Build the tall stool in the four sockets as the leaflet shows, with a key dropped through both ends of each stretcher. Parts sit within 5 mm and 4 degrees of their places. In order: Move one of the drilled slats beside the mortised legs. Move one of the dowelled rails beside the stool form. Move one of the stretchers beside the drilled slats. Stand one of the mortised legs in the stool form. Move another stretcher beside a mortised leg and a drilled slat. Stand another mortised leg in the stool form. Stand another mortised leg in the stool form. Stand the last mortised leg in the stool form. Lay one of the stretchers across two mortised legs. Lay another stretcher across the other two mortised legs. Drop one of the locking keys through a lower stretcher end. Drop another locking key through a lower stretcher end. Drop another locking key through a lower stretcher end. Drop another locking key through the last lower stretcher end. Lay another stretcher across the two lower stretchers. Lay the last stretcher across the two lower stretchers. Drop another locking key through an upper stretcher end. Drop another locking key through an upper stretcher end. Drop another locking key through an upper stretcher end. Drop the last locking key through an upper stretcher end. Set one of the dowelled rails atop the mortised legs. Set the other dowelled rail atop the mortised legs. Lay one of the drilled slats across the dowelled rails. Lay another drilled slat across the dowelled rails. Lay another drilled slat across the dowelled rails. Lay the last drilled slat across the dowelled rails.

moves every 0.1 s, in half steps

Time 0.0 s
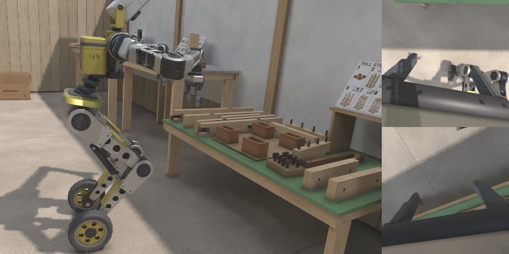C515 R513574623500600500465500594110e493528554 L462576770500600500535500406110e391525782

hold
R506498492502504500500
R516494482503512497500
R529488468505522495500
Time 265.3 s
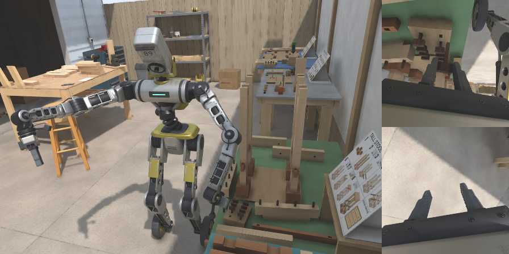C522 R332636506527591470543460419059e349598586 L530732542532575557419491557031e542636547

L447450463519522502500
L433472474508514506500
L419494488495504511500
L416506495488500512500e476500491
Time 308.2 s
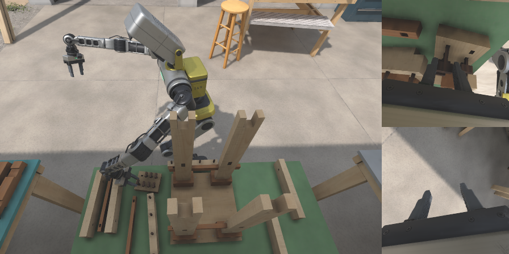C555 R317706495490591461457460419059e393669526 L426778340556582493513500599031e449687347

L500456500
L501484501
hold
L500500500
L499498501
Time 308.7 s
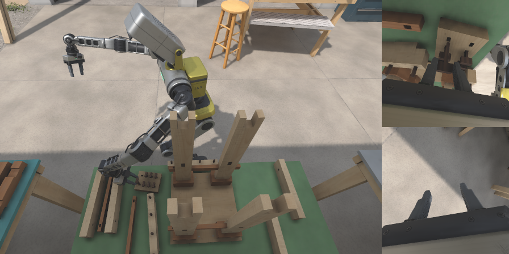C555 R318706495490591461457460419059e393668526 L426774340557582493512500599031e451683345

L493484513501500504500
L486464528501498510500
L478446546503494514500
L475436561503494517500
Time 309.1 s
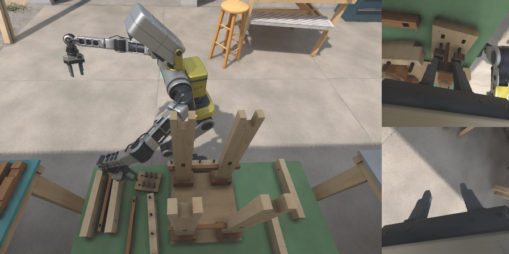C555 R317706495490591461457460419059e393668526 L424767346551586494511500599031e453677341

L478432569503494517500
L481434575500494517500
L484438578498492516500
Re500500500 L487442578497492514500e496462501
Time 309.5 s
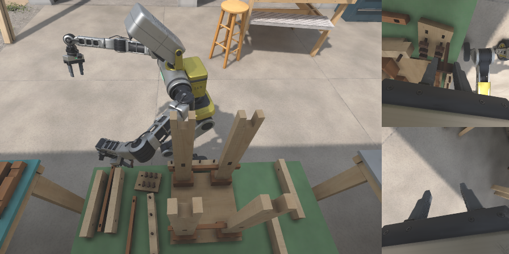C555 R318706495490591461457460419059e393668526 L419753362540592496506502600031e455668338

L491442579496492513500
L492442583494492514500
L494444582491492514500
L495444581490492515500
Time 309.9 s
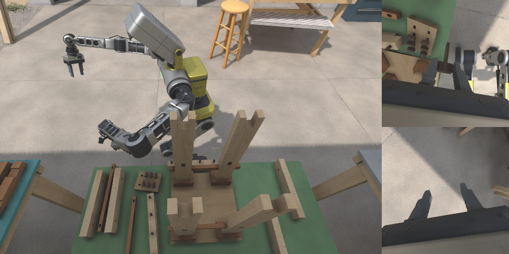C555 R317706495490591461457460419059e393668526 L417742377531595494501506600031e452661340

L498444578489490514500e470460529
L501442578487488515500
L502440576486486517500
L504438575486486517500
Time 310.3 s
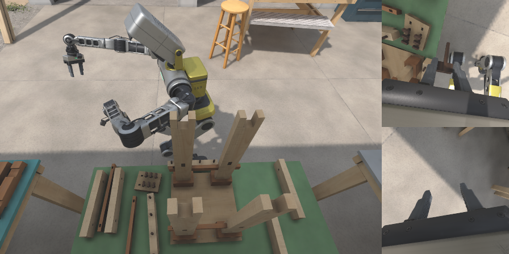C555 R317706495490591461457460419059e393669526 L417728396519597485490517598031e445652347

L504438575483486517500
L504436572481484518500
L506434567480484520500
L508432562479482521500e475438578
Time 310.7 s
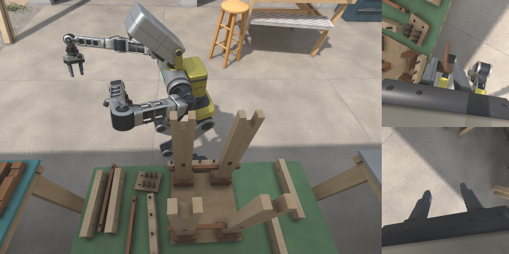C555 R317706495490591461457460419059e393669526 L418714412508596473476528593031e438642361

L508432557479482521500
L508434551480482522500
L508436545481482521500
L508436543481484521500
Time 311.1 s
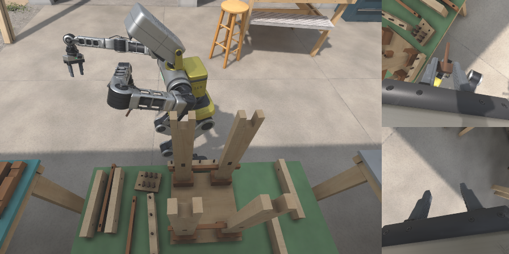C555 R317706495490591461457460419059e393669526 L420700423497591459459536584031e435630377

L510436538479484521500e515442578
L511438534479482521500e530430579
L507448527484486518500e533442565
L505462517489490514500e529460547
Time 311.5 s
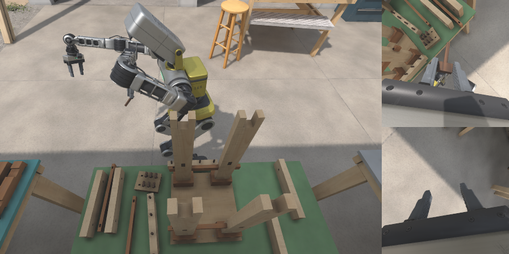C555 R318706495490591461457460419059e393669526 L422688430490584447445540573031e440617393

L503480509e517478526
L500492503499498501500
hold
hold
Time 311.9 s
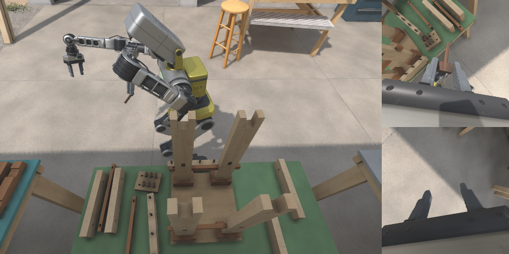C555 R317706495490591461457460419059e393668526 L422684431488581443441540570031e443614397

hold
B500500503
B500500509
B500500517
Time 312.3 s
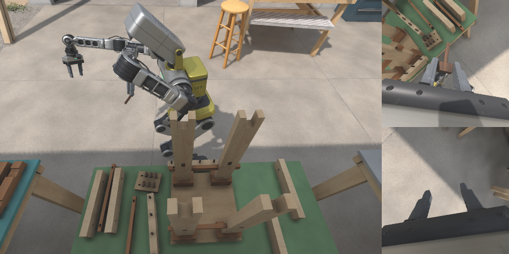C555 R317706492491591460459460418059e393668525 L422684430489581443440540569031e443614396

B500500524
R500500497 B500500530
L501500499 B500500536
B500500543
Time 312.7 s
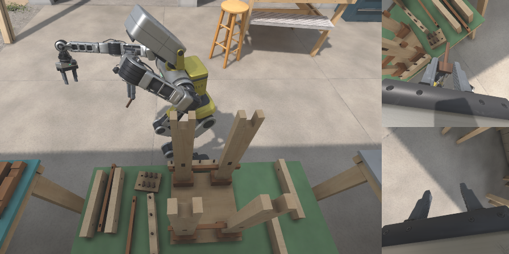C555 R314706474495591460467460414059e387668515 L425684423495581442433540563031e449614392

B500500549
B500500554
R499500499 B500500559
B500500564
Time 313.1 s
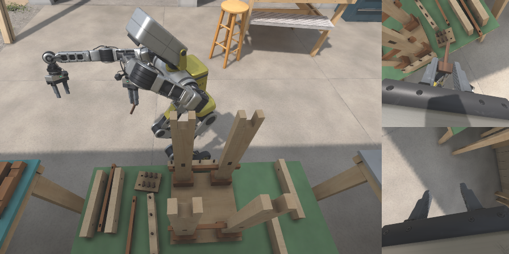C555 R314706444502591459481460410059e379668497 L432684412504582442424540551031e459614385

B500500569
R501500499 B500500573
B500500576
B500500579
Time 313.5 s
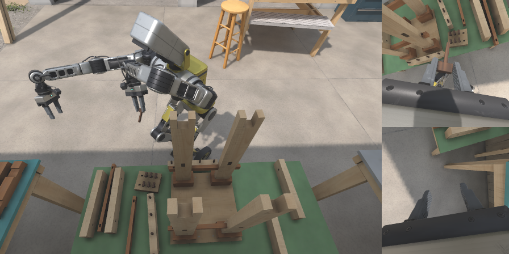C555 R321706404511591461502460408059e373668472 L443684400517582445414540533031e476614380

B500500581
B500500583
B500500584
B500500585
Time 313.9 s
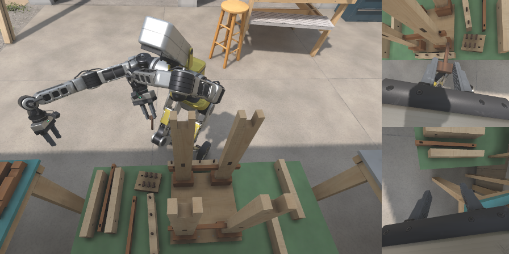C555 R339706363520591465525461411059e372668441 L458684389530582451409540510031e495614378

B500500585
B500500585
B500500584
B500500582
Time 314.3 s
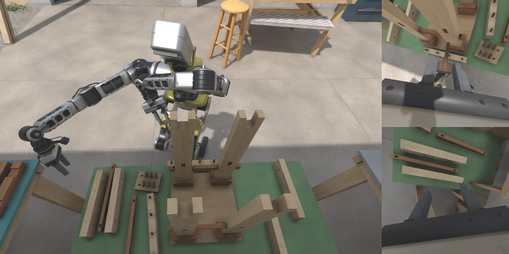C555 R368706327528591471546461421059e380668411 L476684382542582460409540487031e515614380

B500500580
B500500578
B500500575
B500500571
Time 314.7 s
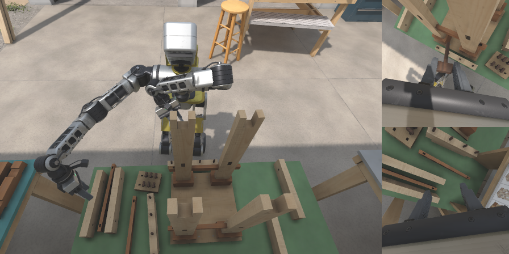C555 R401706302534591478563461433059e394668386 L494684381550582471415540467031e532614388

B500500566
B500500562
B500501557
B500500551
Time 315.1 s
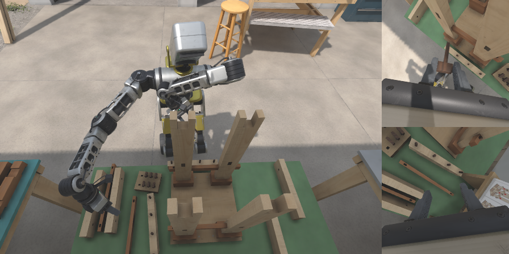C555 R427706289537591484573461444059e409668368 L506684382554582479421540453031e544614396

R497498500 B500500545
B500500540
B500500534
R500500500 B500500527
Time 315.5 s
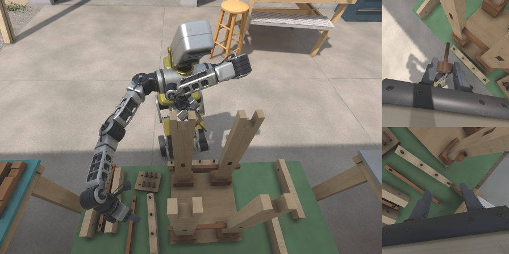C555 R450706281539591489580461455059e420668359 L516684384556582486428540443031e551614403

B500500520
B500500513
R497500500 L499500499 B500500507
hold
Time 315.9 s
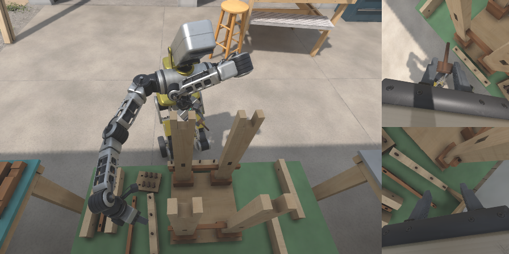C555 R455706280539591490581461457059e424668356 L518684385557582488430540441031e553614405

R499500501
hold
hold
L510498485501498507500
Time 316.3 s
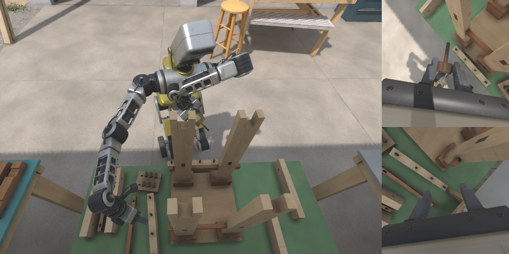C555 R455706280539591490581460457059e424668356 L518684384556582488430540441031e553614405

L520498469501494516500
L533498459501492524500
L541502457503492528500
L550510465505490531500
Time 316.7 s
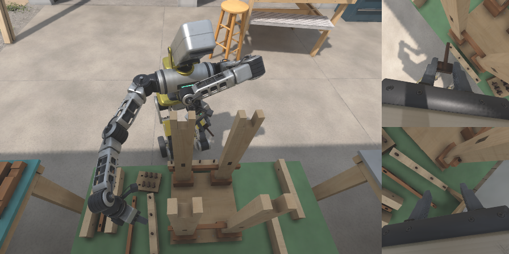C555 R455706280539591490581460457059e424668356 L526684376541591493427528437031e566617405

L557520478505488531500
L565528495505488531500
L572534508507488530500
L573538518508488528500e601540546
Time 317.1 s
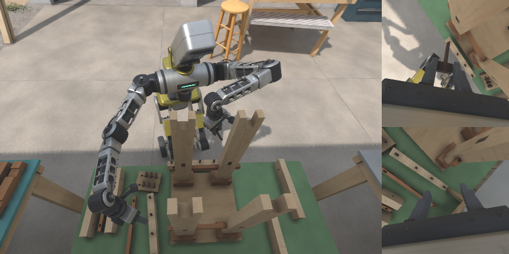C555 R455706280539591490581460457059e424669356 L540691375519598500429514432031e589625410

L573538526510488527500e594542556
L573532529510488524500e587544563
L575528528510488524500e579548566
L572520525511488523500e569548567
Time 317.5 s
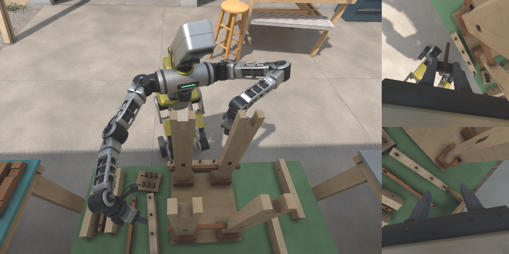C555 R455706280539591490581460457059e424668356 L556697381499600508433506426031e608634423

L570514523513486521500e555542564
L571506515511484520500e542536560
L569498505511484520500e532528553
L565490495513482521500
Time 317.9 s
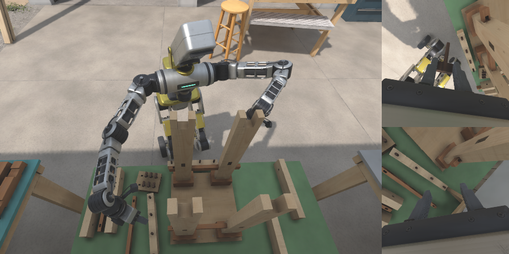C555 R455706280539591490581460457059e424669356 L571698384482597515442502419031e617643436

L560484484513480521500
L550482471514476520500
L541482459513474519500
L529490449511472517500
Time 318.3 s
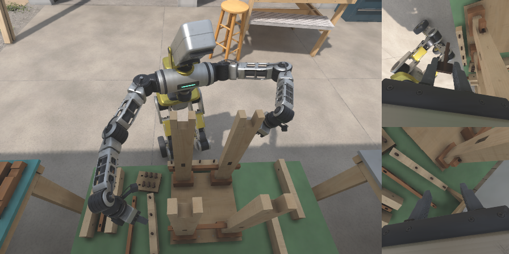C555 R455706280539591490581460457059e424668356 L582694377464591519457502410031e619646437

L518502444510472516500
L505520439507470513500
L496534439503468511500
L489550443501468510500e490518473
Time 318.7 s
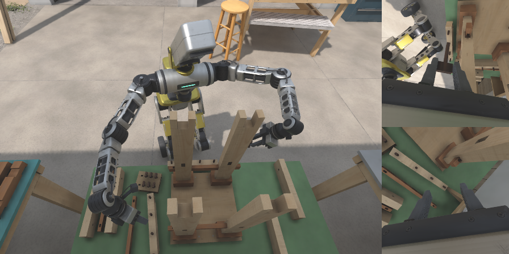C555 R455706280539591490581460457059e424668356 L582699364451586514478504402031e616649429

L484560449498470510500
L479570453497472508500
L479576456496474507500
L481568463494478506500
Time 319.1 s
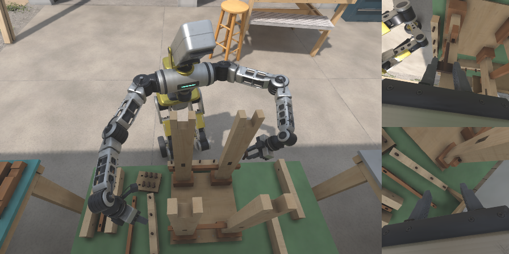C555 R455706280539591490581460457059e424668356 L578715354444583502498502400031e615655424

L482554473496484504500
L478536486497490503500
L473524495
L475514500e496496493
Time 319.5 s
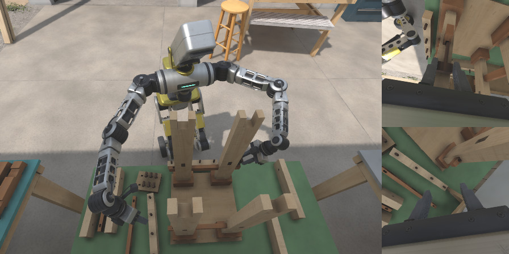C555 R455706280539591490581460457059e424668356 L573722351443582497504500400031e614660423

L483510500e496496493
L492504500
hold
L500500500
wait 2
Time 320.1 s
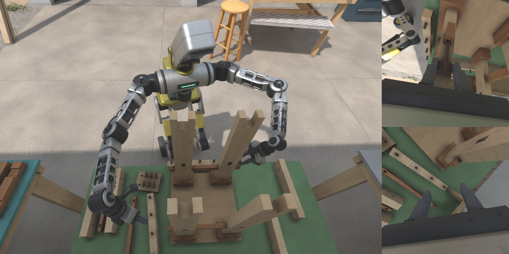C555 R455706280539591490581460457059e424668356 L572723351443582497504500400031e614659422

L499504501
L496510501
L497514503
L499512501
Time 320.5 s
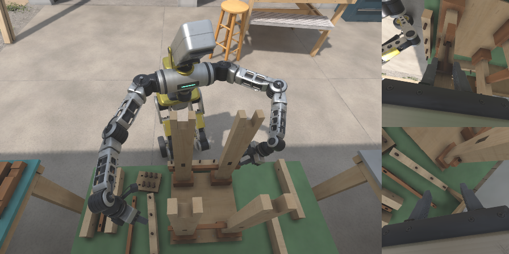C555 R455706280539591490581460457059e424668356 L571725352443582497504500400031e614660422

L500512500
L500512500
hold
hold
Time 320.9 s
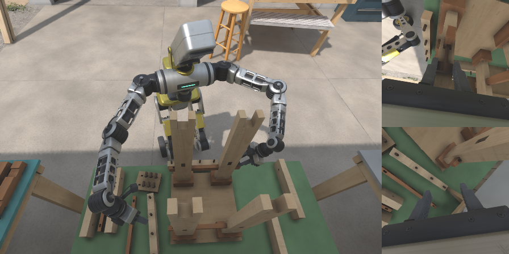C555 R455706280539591490581460457059e424668356 L571727352443582498504500400031e614661421

hold
L500518500
L500534500
L500542500
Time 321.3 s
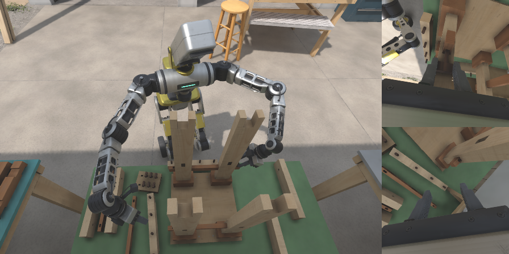C555 R455706280539591490581460457059e424668356 L571731352443582498504500400031e613663421

L500538500
L500530500
L501522499
L500514500
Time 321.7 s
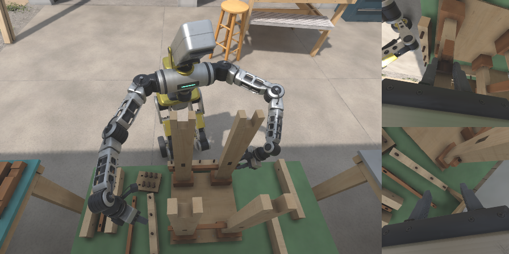C555 R455706280539591490581460457059e424668356 L571738352443582498504500400031e613667420

L500510500
L500506500
hold
hold
L500504500500500500510
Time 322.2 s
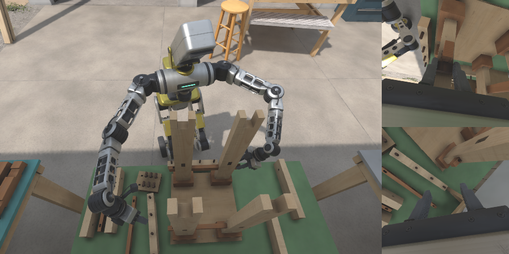C555 R455706280539591490581460457059e424668356 L571738352443582498504500400031e612667420

L500504500500500500508
hold
L500500500
L503494500
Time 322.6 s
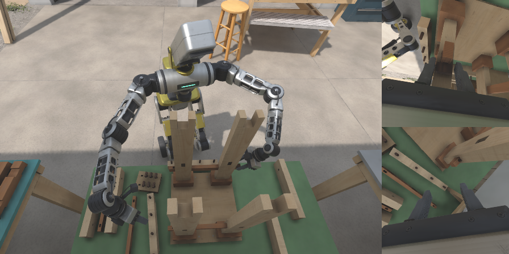C555 R455706280539591490581460457059e424668356 L571738352443582498504500400039e612668420

L510486502
L518474502
L525464500e507476507
L523468500e504478507
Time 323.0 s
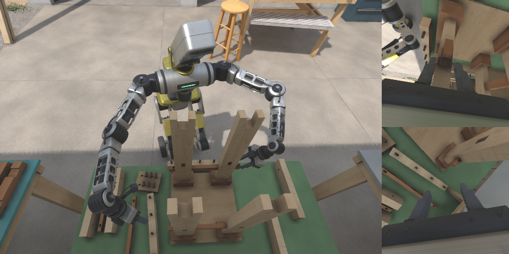C555 R455706280539591490581460457059e424668356 L575732352443582497504499400039e613665421

L511482500
hold
L500500500
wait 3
L500502500
hold
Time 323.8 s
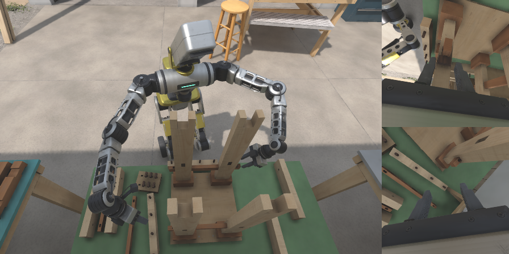C555 R455706280539591490581460457059e424669356 L576731352443582498504500400039e614664422

hold
hold
R493516513504506496500 L515500507501496496500
R486532528509512494500 L535500516504490493500
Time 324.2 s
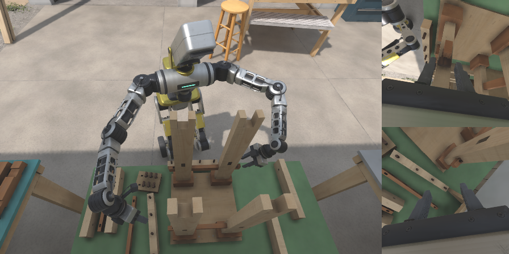C555 R454709282541591491579460454059e422670356 L578732353444583497506501400039e614663422

R477550542514520492500 L556500523507486490500
R478558552517524489500 L570500529510484487500
R474564556520526486500 L576500532510482485500
R473564558519526485485 L573500532509482486500
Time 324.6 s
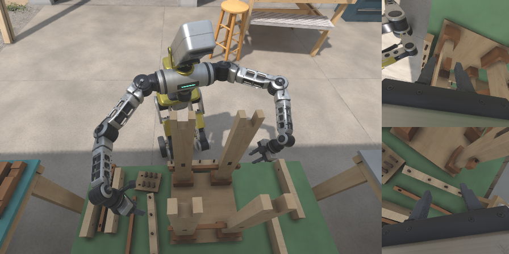C555 R449721293547588495566461436059e408680364 L593731359453588496519506402039e618661429

R473566558519526485500 L562500526509484489500e510486524
R473566558519526487500 L546502519507488490500
R473564555519524487500 L525500509
R474564556520524486500
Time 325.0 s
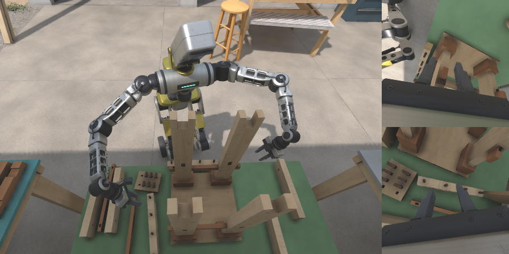C555 R443735305554584497549465420044e396687375 L601732363458591496526508404039e619659433

R474566556520526486500
R473566555519526487500
R473564555519526487500
R473564555520526486500
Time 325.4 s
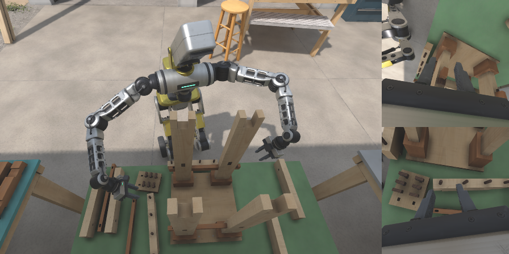C555 R438749317562579497529474408044e387689386 L601732363458591497526508404039e619659433

R473564555520526486500
R473564555519524487500
R473564555519524487500
R473564555519526487500
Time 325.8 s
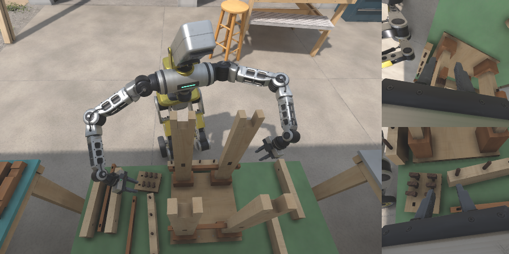C555 R432763329569573495508486401044e383690394 L601732363458591497526508404039e619659433

R473566555519526487500
R473564552519526487500
R478552544516522490500
R484538532510514493500
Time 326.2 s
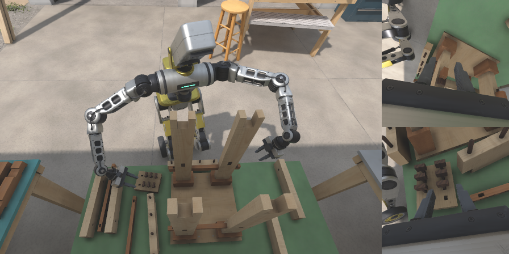C555 R426775339573568491490498401044e381693400 L601732363458591497526508404039e619659433

R491520517504508496500
R497508506
hold
R500500500
R503502500
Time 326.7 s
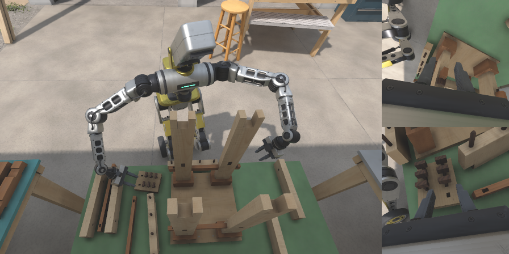C555 R426777341574567490488499401044e381694401 L601732363458591497526508404039e619659433

R520518497
R537534495501498499500
R538534496
R528526497
